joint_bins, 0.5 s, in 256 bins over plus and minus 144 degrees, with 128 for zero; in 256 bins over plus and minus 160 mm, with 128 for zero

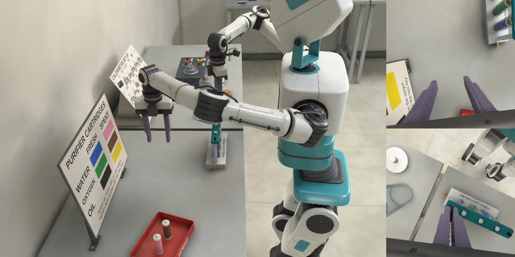R joints 121 41 -106 112 -67 87 42, 399 -163 207, 0 0 -100, -42 91 0, 4. L joints 112 20 -110 63 -66 89 -43, 570 150 203, 0 0 -100, -99 -13 0, 60. Torso joints 380. Base. Camera 136 1225 995, 22 -80 -55, -97 -23 -6

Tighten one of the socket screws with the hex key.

133 126 121 128 131 123 181 0 128 128 128 128 128 128 128 119 128 128 128 128
